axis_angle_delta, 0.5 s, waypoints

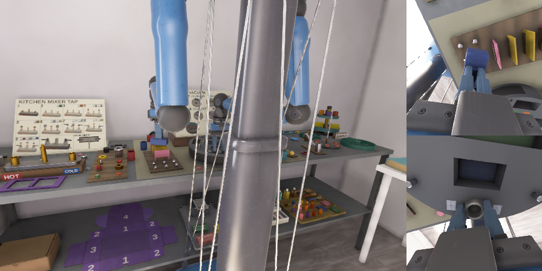R 258 -57 89, 0 -1 -100, -12 -99 1, 33. L 303 218 154, 0 0 -100, 91 -42 0, 9. Base. Camera -620 335 422, 91 -32 -28, -32 -95 4

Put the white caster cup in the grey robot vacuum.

right position: 0.1 0.0 -0.6; rotation: 0.75 -0.66 -0.05 0.1; gripper: 2.2
left position: 0.0 0.0 0.1; gripper: 0.0
base: 0.0 0.0 0.0
